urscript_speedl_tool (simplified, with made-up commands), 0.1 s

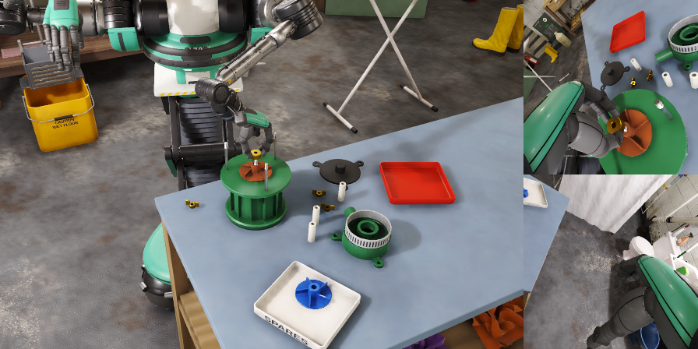R -436 543 1164, 0 100 0, 13 0 -99, 96, tips 15 -12 123, 21 106 124, 4 106 125, -13 107 122, -28 104 102. L -9 766 1082, 0 100 0, -86 0 -50, 19, tips 15 -29 124, 24 -63 125, 6 -62 125, -9 -41 58, -21 -40 52. Base. Camera 1782, 0 61 79, 100 -1 0

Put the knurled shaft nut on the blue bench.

right: speedl(in_tool([0.000, 0.000, 0.000, 0.00, 0.00, 0.00]), a=5)
right: rq_move(0)
right: set_thumb([0.000, 0.000, 0.000])
right: set_index([0.000, 0.000, 0.000])
right: set_middle([0.000, 0.000, 0.000])
right: set_ring([0.000, 0.000, 0.000])
right: set_little([0.000, 0.000, 0.000])
left: speedl(in_tool([-0.009, -0.065, -0.088, 0.01, -0.01, 0.64]), a=5)
left: rq_move(244)
left: set_thumb([0.000, 0.000, 0.000])
left: set_index([0.000, 0.000, 0.000])
left: set_middle([0.000, 0.000, 0.000])
left: set_ring([0.000, 0.000, 0.000])
left: set_little([0.000, 0.000, 0.000])
set_base([0.000, 0.000, 0.00])
